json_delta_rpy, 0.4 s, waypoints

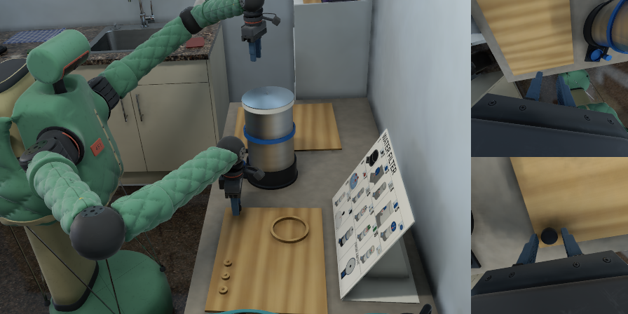R 651 -232 39, 0 0 -100, 0 -100 0, 46. L 705 274 343, 0 0 -100, -41 -91 0, 28. Base. Camera 832 -1430 984, -12 84 -53, 99 9 -8

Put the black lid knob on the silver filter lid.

{"right": {"position": {"x": -0.3, "y": 0.2, "z": -1.9}, "rotation": {"roll": -0.2, "pitch": -0.4, "yaw": 0.0}, "grip": 0.18}, "left": {"position": {"x": -0.2, "y": 0.2, "z": 0.1}}}
